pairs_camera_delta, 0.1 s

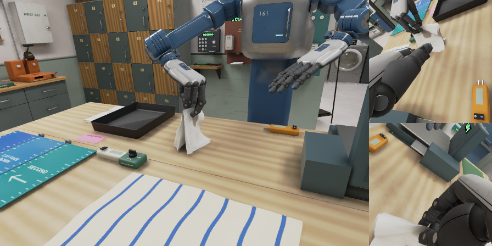R 30 -47 852, 4 94 34, 84 15 -52, 1, tips 22 52 178, 34 74 179, 9 75 179, -14 61 79, -31 59 72. L 464 -112 847, 4 93 37, 99 -9 13, 42, tips 79 -148 105, 38 -204 137, 6 -218 145, -25 -205 138, -57 -174 121. Camera 417, -4 -93 -37

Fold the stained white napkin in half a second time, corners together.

R: position x=+8 y=-31 z=-9 rotation rx=+1.0 ry=-2.4 rz=-0.8 grip=-1 thumb thumb_x=+0 thumb_y=+14 thumb_z=-4 index index_x=-1 index_y=-6 index_z=-2 middle middle_x=-1 middle_y=-5 middle_z=-2 ring ring_x=+0 ring_y=+0 ring_z=+0 little little_x=+1 little_y=+0 little_z=+0 | L: position x=+0 y=+0 z=+0 grip=-1 thumb thumb_x=+0 thumb_y=+0 thumb_z=+0 index index_x=+0 index_y=+0 index_z=+0 middle middle_x=+0 middle_y=+0 middle_z=+0 little little_x=+0 little_y=+0 little_z=+0
